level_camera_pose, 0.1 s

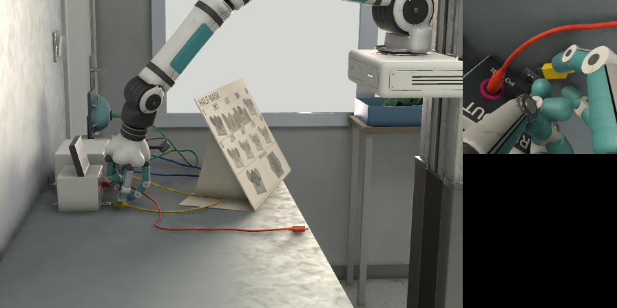R -265 479 1722, -29 94 19, -30 10 -95, 34, tips 0 31 91, 31 -10 147, 19 26 147, 8 -8 129, 18 4 106. Base. Camera 515, 0 22 98, 100 -1 0
R434620681471594519470510405034t500500500i500500500m500500500r500500500l500500500 B500500500

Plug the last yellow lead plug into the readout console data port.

R433622681470593520470511405038t500496510r504492490l503503491
